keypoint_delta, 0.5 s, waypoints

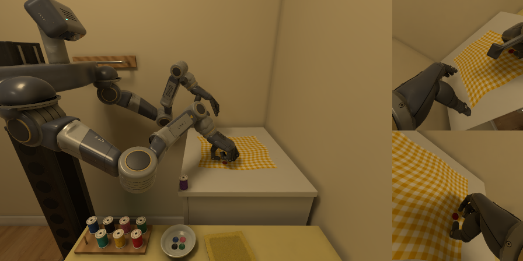R 105 408 642, 0 100 0, 98 0 -21, 17, tips 17 25 106, 17 69 108, 6 44 74, -10 41 66, -21 39 60. L 36 274 864, 0 100 0, -100 0 2, 96, tips 15 12 123, 21 -106 124, 4 -106 125, -13 -107 122, -28 -104 102. Camera 516, -1 39 92, 100 2 0

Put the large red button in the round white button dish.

R500515500495499500504499498t500500500i500500500m500500501r500500500l501500500 L500500500500500500500500500
